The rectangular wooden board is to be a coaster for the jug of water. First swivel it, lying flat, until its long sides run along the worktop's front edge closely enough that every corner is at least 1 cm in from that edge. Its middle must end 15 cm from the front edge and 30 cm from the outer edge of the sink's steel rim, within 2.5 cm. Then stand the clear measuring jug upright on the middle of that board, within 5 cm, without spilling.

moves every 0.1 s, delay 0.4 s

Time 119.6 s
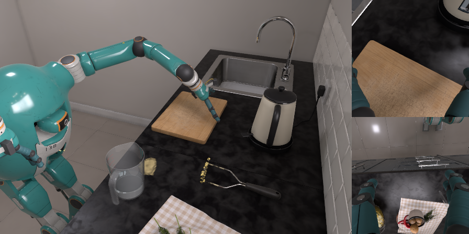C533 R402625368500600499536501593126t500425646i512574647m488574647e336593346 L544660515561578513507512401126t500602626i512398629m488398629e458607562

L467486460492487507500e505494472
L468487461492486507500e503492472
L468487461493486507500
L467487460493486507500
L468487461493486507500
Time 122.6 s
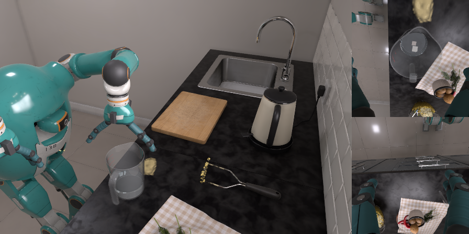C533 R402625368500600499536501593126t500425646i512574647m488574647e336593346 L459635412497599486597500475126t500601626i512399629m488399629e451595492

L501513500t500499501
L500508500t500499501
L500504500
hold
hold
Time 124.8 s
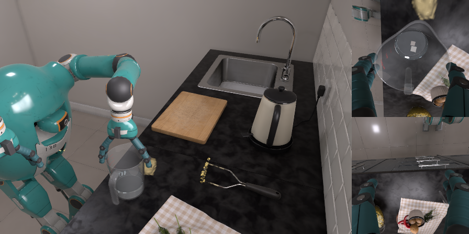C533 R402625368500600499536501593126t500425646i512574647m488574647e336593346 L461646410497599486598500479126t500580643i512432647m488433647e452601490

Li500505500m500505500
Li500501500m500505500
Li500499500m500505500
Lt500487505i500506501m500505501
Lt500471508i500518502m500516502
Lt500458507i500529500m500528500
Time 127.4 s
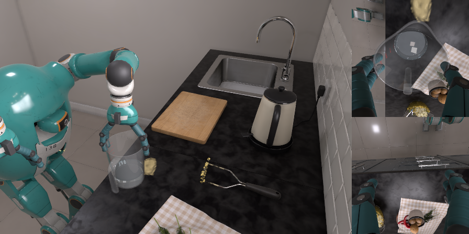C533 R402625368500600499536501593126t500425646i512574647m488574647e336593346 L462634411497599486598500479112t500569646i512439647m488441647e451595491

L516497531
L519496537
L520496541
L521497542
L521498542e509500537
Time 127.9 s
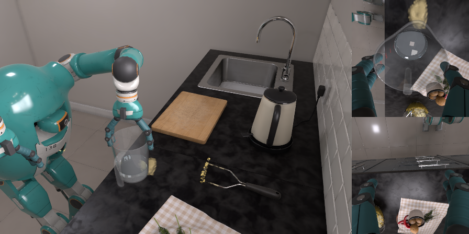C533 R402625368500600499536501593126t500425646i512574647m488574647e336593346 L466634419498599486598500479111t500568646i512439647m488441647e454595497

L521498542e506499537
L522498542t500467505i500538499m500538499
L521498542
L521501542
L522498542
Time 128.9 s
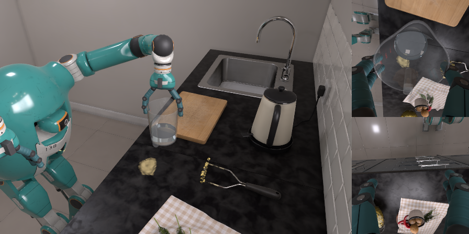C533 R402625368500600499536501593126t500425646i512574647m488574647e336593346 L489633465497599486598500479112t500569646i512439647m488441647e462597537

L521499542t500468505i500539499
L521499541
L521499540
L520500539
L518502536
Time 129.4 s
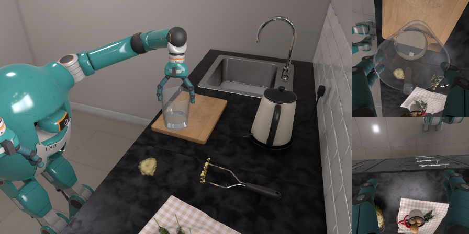C533 R402625368500600499536501593126t500425646i512574647m488574647e336593346 L501633488497599486598500479112t500569646i512439647m488441647e460599552

L516503532501500500500
L513504527
L512506523
L510508519
L508508516
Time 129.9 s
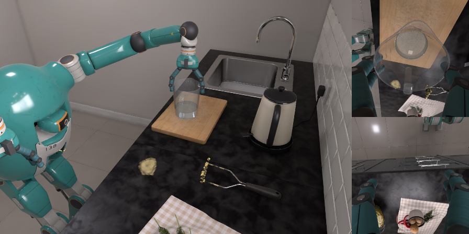C533 R402625368500600499536501593126t500425646i512574647m488574647e336593346 L513634511497599486598500479112t500569646i512440647m488441647e458601561

L505506510
L502506505
L500504502t500469505i500539499m500539498
L500502501
L500501500
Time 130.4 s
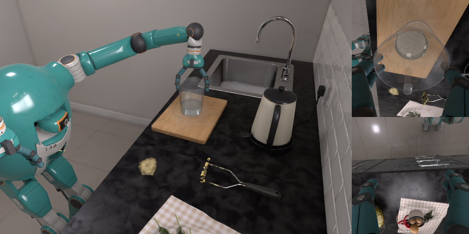C533 R402625368500600499536501593126t500425646i512574647m488574647e336593346 L518639521497599487598500479112t500569646i512440647m488441647e457603563

hold
hold
L500502500t500484504i500520502m500520502
Lt500499500i500500501m500500501
Lt500501500i500498500m500498500
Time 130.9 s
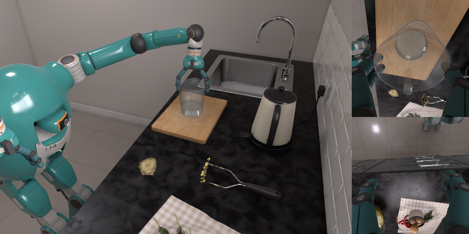C533 R402625368500600499536501593126t500425646i512574647m488574647e336593346 L518640522497599487598500479112t500570645i512440647m488441647e457604564

Lt500502500i500498500m500498500
Lt500502501i500497500m500497500
L500501500t500504500i500490500m500489500
Lt500512495i500483496m500481496
Lt500516491i500484494m500483494
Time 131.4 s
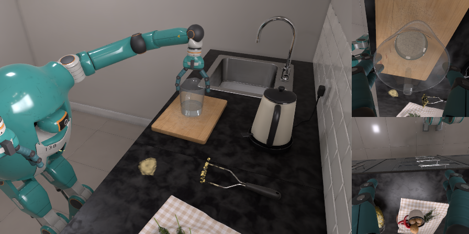C533 R402625368500600499536501593126t500425646i512574647m488574647e336593346 L518640521497599487598500479118t500573644i512437647m488438647e457604563

Lt500511493
Lt500501499
Lt500496503
hold
hold
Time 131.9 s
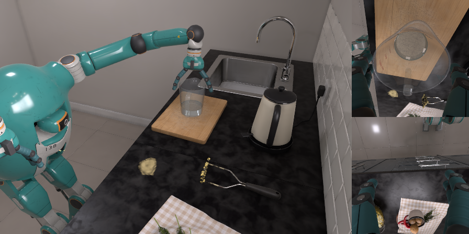C533 R402625368500600499536501593126t500425646i512574647m488574647e336593346 L518641521497599487598500479126t500589637i512419642m488419642e457604564

Lt500498500
L500497500t500499500
L500492500e500493499
L500484500
L499475501
L495473501
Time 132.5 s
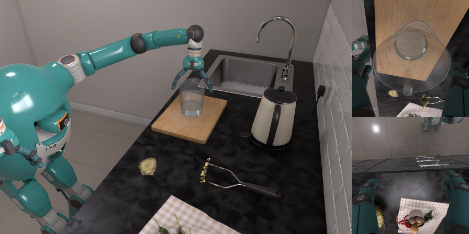C533 R402625368500600499536501593126t500425646i512574647m488574647e336593346 L518641522497599487598500479126t500585640i512417641m488417641e457604564

L488474501499500498500
L478478503499500496500
L465481504500500495500
L458486504500500495500
L456488504499500495500
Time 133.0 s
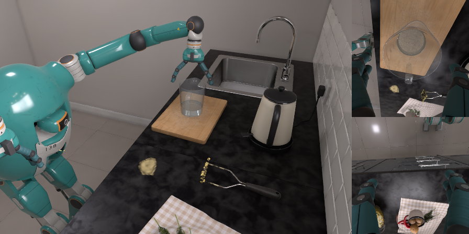C533 R402625368500600499536501593126t500425646i512574647m488574647e336593346 L517631522497599487598500479126t500585640i512417641m488417641e457599562

L462490503499500495500
L472493503499500497500
L483496501499500499500
L494499500500500500500
hold
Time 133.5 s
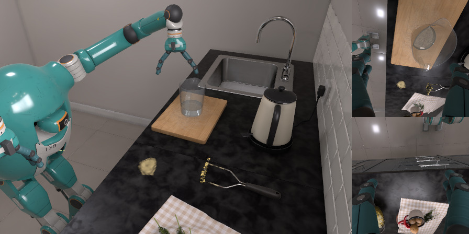C533 R402625368500600499536501593126t500425646i512574647m488574647e336593346 L497620524509599486597489480126t500584640i512417641m488417641e444596581

L500500500
hold
hold
hold
hold
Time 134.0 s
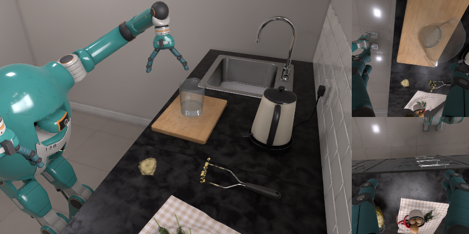C533 R402625368500600499536501593126t500425646i512574647m488574647e336593346 L491619524511598485597486480126t500584640i512417641m488417641e441596583

hold
hold
hold
hold
hold
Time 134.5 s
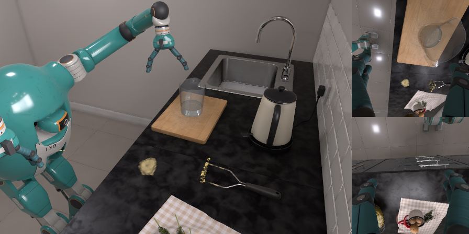C533 R402625368500600499536501593126t500425646i512574647m488574647e336593346 L491619524511598485597486480126t500584640i512417641m488417641e441596583

hold
hold
hold
hold
hold
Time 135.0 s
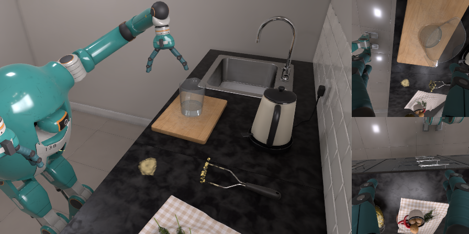C533 R402625368500600499536501593126t500425646i512574647m488574647e336593346 L491619524511598485597486480126t500584640i512417641m488417641e441596583

done
